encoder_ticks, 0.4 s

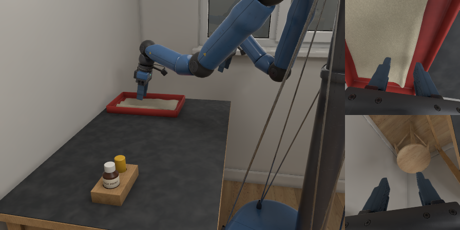R joints 17 6 122 0 -111 -17, 477 -336 137, 29 -8 -95, 1 100 -8, 54. L joints -12 37 63 -6 -91 35, 675 114 74, 18 7 -98, -39 92 0, 46. Torso joints 677. Base. Camera -223 1117 531, 54 -75 -39, -82 -58 -2
2241,2117,3435,2051,789,1856,54,1911,2471,2764,1976,1014,2442,46,677,0,0,2048

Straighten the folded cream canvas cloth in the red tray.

2240,2118,3434,2051,789,1856,54,1925,2495,2685,2001,1051,2434,46,677,0,0,2048
